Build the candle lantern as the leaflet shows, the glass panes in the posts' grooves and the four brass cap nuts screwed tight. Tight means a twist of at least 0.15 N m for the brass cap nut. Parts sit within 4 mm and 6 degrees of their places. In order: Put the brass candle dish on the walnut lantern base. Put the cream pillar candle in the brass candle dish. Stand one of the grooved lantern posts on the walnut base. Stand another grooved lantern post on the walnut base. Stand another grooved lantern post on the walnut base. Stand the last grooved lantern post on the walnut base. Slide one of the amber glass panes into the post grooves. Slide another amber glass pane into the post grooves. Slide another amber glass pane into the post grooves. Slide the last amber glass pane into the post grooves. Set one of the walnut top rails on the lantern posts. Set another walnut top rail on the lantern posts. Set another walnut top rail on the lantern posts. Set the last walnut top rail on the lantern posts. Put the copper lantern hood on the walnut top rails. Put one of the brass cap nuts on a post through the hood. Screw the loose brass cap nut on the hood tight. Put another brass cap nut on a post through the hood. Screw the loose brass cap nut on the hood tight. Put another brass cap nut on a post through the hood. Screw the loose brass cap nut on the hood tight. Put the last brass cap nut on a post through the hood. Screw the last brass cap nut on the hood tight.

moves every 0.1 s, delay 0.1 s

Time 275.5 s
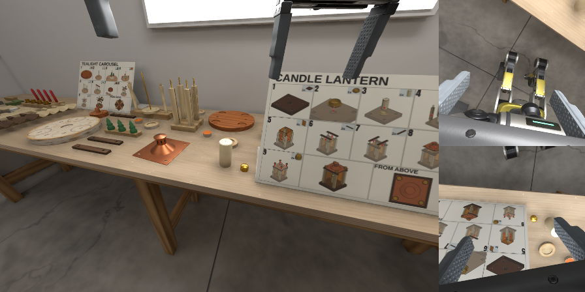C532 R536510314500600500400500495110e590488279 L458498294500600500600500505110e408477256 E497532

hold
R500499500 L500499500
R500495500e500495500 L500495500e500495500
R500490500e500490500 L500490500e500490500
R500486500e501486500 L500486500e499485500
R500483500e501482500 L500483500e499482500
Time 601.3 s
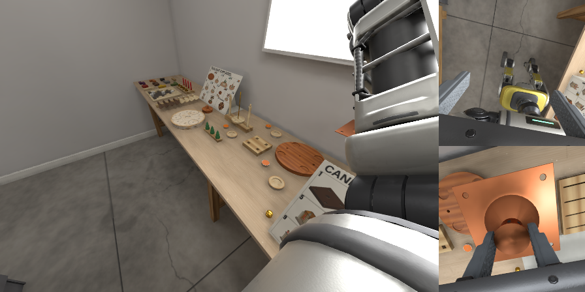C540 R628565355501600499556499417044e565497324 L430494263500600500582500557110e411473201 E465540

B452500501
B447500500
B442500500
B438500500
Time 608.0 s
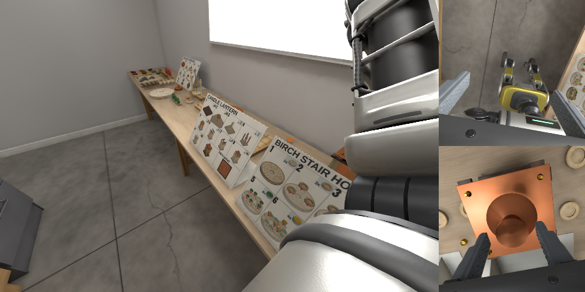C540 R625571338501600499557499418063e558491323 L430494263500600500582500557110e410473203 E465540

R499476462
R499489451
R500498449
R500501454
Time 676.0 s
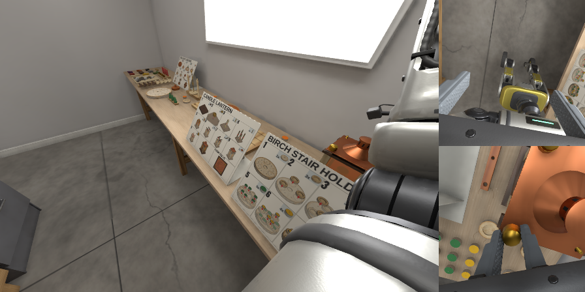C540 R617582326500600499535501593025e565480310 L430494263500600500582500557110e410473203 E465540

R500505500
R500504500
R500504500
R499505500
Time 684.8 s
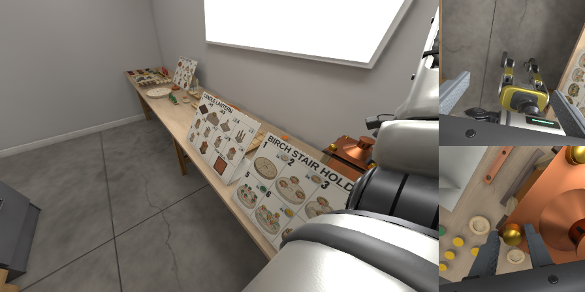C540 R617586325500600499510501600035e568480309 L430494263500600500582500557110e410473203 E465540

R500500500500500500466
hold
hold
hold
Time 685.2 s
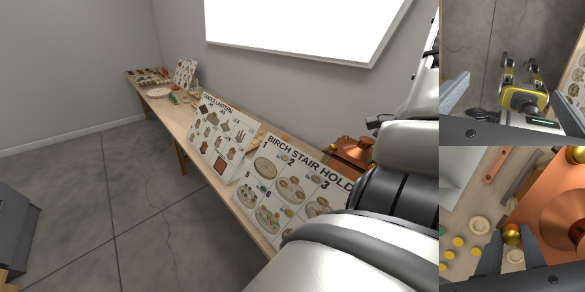C540 R617586325500600499510501600025e568480309 L430494263500600500582500557110e410473203 E465540

R500500500500512500500
R500500500500534500500
R500500500500549500500
R500500500500554500500
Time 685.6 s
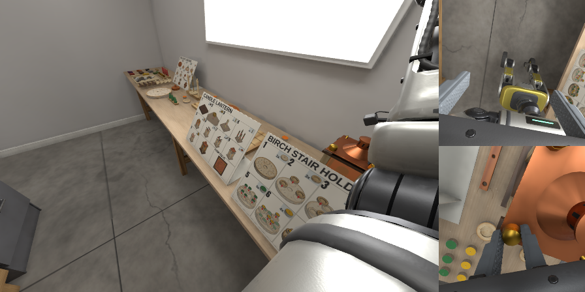C540 R617586325499600499550501586025e565483313 L430494263500600500582500557110e410473203 E465540

R500500500500555500500
R500500500500555500500
R500500500500554499500
R500500500499554499500
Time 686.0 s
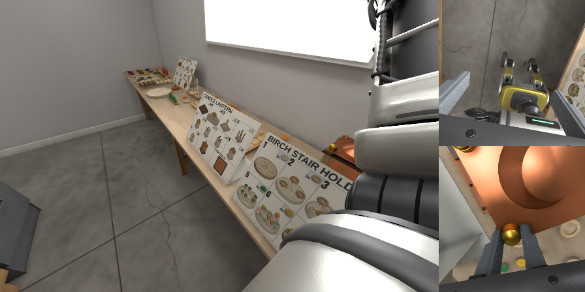C540 R617586325499600500598501522025e559488321 L430494263500600500582500557110e410473203 E465540

R500500500500555500500
R500500500500555500500
R500500500500554500500
R500500500500554500500
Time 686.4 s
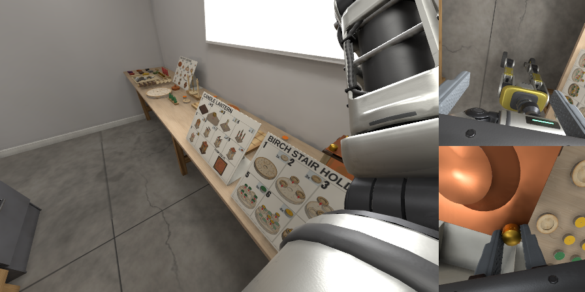C540 R617586325499600501583501444025e555495326 L430494263500600500582500557110e410473203 E465540

R501500500500555500500
R501500500500555500500
R501500500500554500500
R501500500500554500500
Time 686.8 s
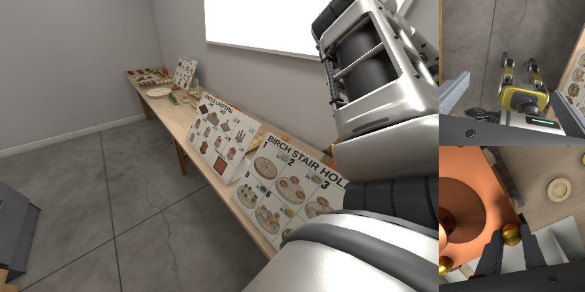C540 R617586326500600501516501401025e551502331 L430494263500600500582500557110e410473203 E465540

R501500500500555500500
R501500500500555500500
R500500499500555500500
R500500499500555500500
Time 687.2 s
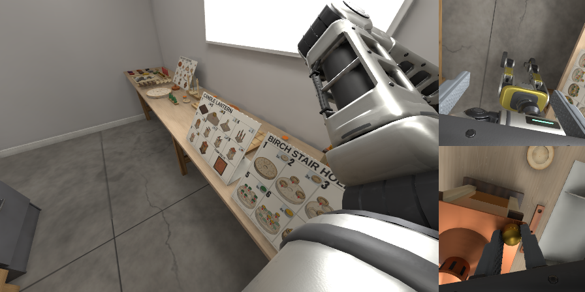C540 R617586326500600501439501421025e549508333 L430494263500600500582500557110e410473203 E465540

R501500499499554500500
R501500499499554500500
R500500499500555500500
R500500499500555500500
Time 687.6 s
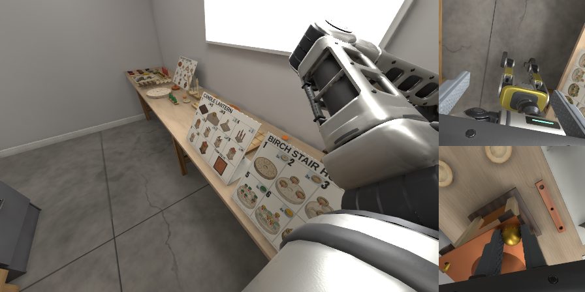C540 R617586326500600501401501490025e548513335 L430494263500600500582500557110e410473203 E465540

R500500499499555500500
R500500499499555500500
R500500499500555500500
R500500499500555500500
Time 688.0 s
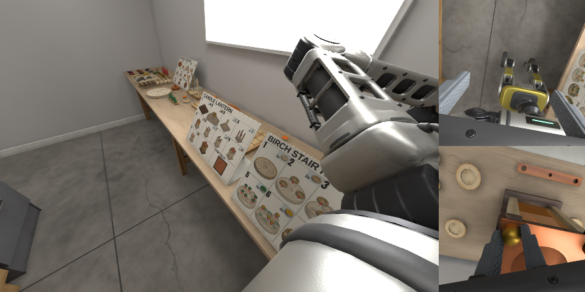C540 R617586325500600500425500566025e547517336 L430494263500600500582500557110e410473203 E465540

R500500499500555500500
R500500500500554500500
R500500500500542500500
R500500500500521500500
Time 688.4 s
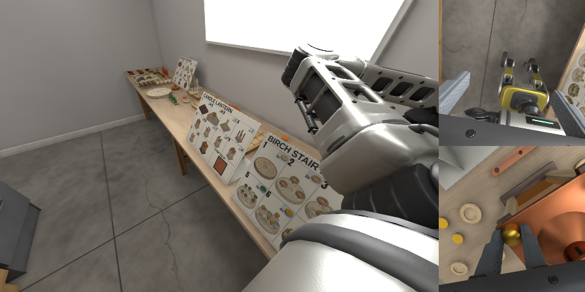C540 R617586325500600499489501599025e547521337 L430494263500600500582500557110e410473203 E465540

hold
hold
R500500500500500500515
R500500500500500500509
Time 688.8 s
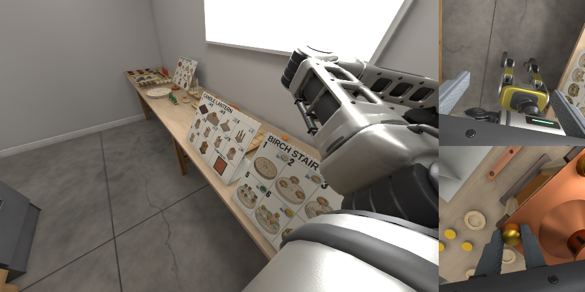C540 R617586325500600499494501600040e547521337 L430494263500600500582500557110e410473203 E465540

hold
hold
R500500500500496500500
R500500500500477500500
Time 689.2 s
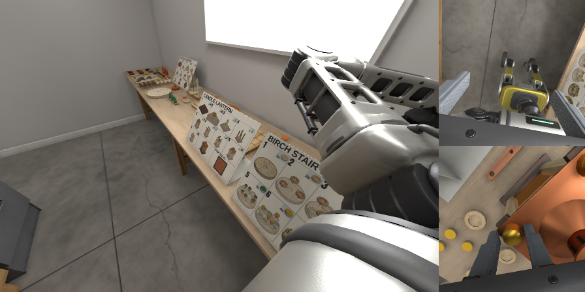C540 R617586325500600499492501600034e547521337 L430494263500600500582500557110e410473203 E465540

R500500500500457500500
R499500500500448500500
R500500500500446500500
R500500500500445500500
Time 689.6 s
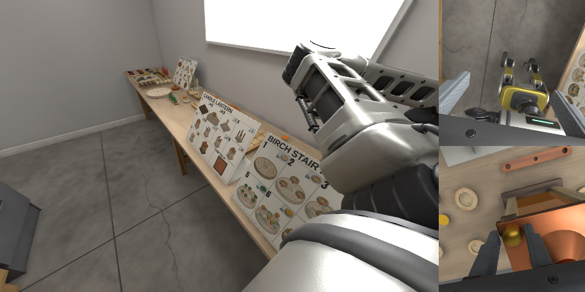C540 R617586325500600500429501571034e547518337 L430494263500600500582500557110e410473203 E465540

R500500500500445500500
R500499500500445500500e501487497
R500499500500445500500
R500500500500445500500
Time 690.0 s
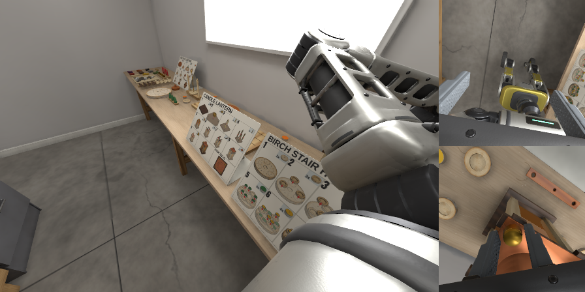C540 R617586325500600500400500496034e548513335 L430494263500600500582500557110e410473203 E465540

R500500500500445500500
R500500500500446500500
R500500500500446499500
R500500500500445500500
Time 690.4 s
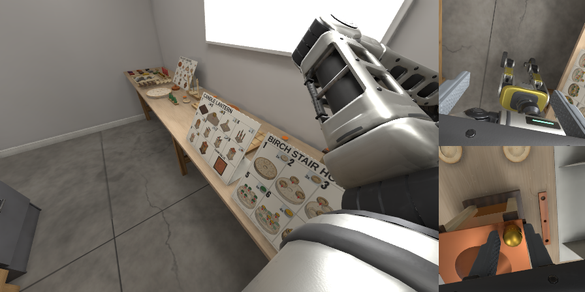C540 R617586325500600500434501425034e549509334 L430494263500600500582500557110e409473203 E465540

R500500501500445500500
R500500500500445500500
R500500500500445500500
R500500500500446500500
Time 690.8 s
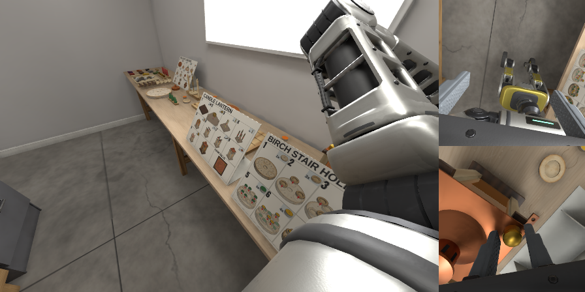C540 R617586325500600500510501401034e551504332 L430494263500600500582500557110e409473203 E465540

R500500500500446500500e507483491
R500500500500445500500
R500500500500445500500
R500500499500446500500
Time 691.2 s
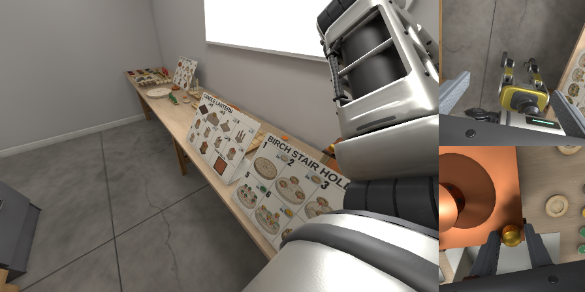C540 R617586326499600500580501439034e554497328 L430494263500600500582500557110e409473203 E465540

R500500500500446500500
R500500500500445500500
R500499500500445500500
R500499499500446500500
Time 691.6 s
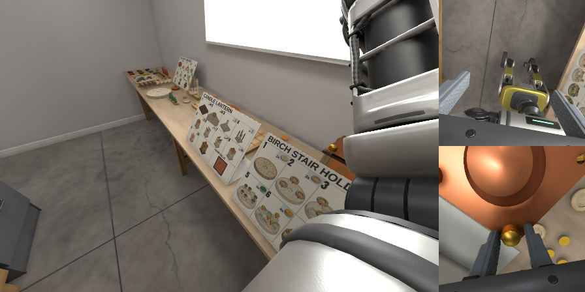C540 R617586325500600500599501517034e558490323 L430494263500600500582500557110e409473203 E465540

R500500500500446500500
R500500500500445500500
R500500500500445500500
R499500500500446501500
